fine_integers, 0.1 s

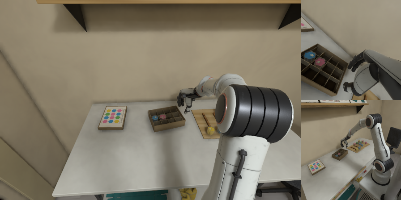R 713 -107 110, 4 2 -100, 98 19 4, 53, tips 21 29 177, 33 104 178, 9 104 178, -14 57 93, -30 56 84. Base. Camera 29 152 699, 80 -4 -60, -5 -100 0
71346,-10694,10976,19894,24031,631,5317,2117,2922,17685,3345,10355,17834,909,10383,17797,-1366,5711,9342,-3050,5554,8432,0,0,0

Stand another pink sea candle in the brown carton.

72001,-16163,11068,20026,23771,588,5310,2127,2980,17687,3340,10347,17835,906,10372,17794,-1370,5716,9357,-3051,5604,8404,-18,-20,-3
